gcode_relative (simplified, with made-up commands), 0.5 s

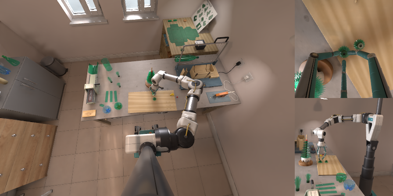R 551 -126 53, 0 0 -100, -53 85 0, 30, tips 0 -21 199, 19 11 199, -19 11 199. Base. Camera 44 -11 1155, 37 -2 -93, -7 -100 0

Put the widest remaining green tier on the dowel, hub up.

G91 G1 X0.3 Y-0.2 Z-16.0 A0.0 B0.0 C0.0 S30.0
